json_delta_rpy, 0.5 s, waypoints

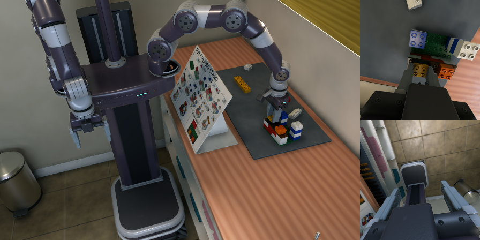R 322 -134 224, 0 0 -100, 0 -100 0, 94. L 287 584 91, 0 0 -100, 100 6 0, 31. Base. Camera 1152 -14 975, -73 17 -66, 27 96 -6

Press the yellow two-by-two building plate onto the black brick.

{"right": {"position": {"x": 0.3, "y": -0.1, "z": -0.1}}, "left": {"position": {"x": 0.4, "y": -0.3, "z": -0.1}, "rotation": {"roll": -0.1, "pitch": 0.0, "yaw": 0.0}, "grip": 0.49}, "base": {"forward": -0.1, "left": -0.1, "turn_left": 0.0}}
